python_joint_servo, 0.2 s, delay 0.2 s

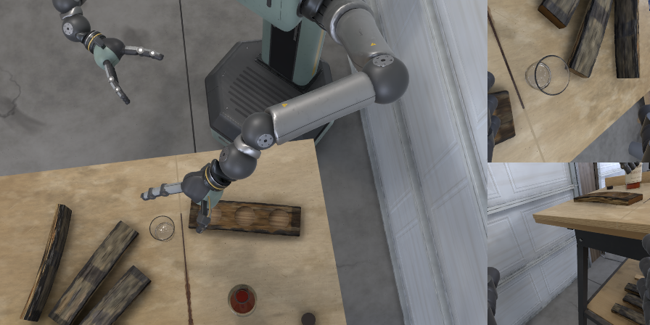R joints 27 48 -13 109 -63 39 146, 486 -112 37, 0 100 -7, 99 -1 -11, 126, tips 0 -75 145, 23 74 147, 0 74 147, -23 74 147. L joints -43 138 51 87 -42 22 -96, 722 232 147, 57 -35 -74, 28 -77 58, 126, tips 0 76 145, 23 -74 147, 0 -74 147, -23 -74 147. Torso joints 555. Camera 865 558 1376, -25 -21 -95, -61 79 -1
right.servo_j([0.475, 0.844, -0.229, 1.901, -1.106, 0.675, 2.540])
right.gripper.move(0.126)
right.move_thumb(0.000, -0.075, 0.145)
right.move_index(0.023, 0.074, 0.147)
right.move_middle(0.000, 0.074, 0.147)
right.move_ring(-0.023, 0.074, 0.147)
left.servo_j([-0.752, 2.403, 0.891, 1.523, -0.733, 0.390, -1.672])
left.gripper.move(0.126)
left.move_thumb(0.000, 0.076, 0.145)
left.move_index(0.023, -0.074, 0.147)
left.move_middle(0.000, -0.074, 0.147)
left.move_ring(-0.023, -0.074, 0.147)
torso.move(0.555)

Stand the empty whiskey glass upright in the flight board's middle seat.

right.servo_j([0.476, 0.844, -0.228, 1.902, -1.107, 0.675, 2.542])
left.servo_j([-0.781, 2.396, 0.916, 1.534, -0.733, 0.336, -2.068])
torso.move(0.554)
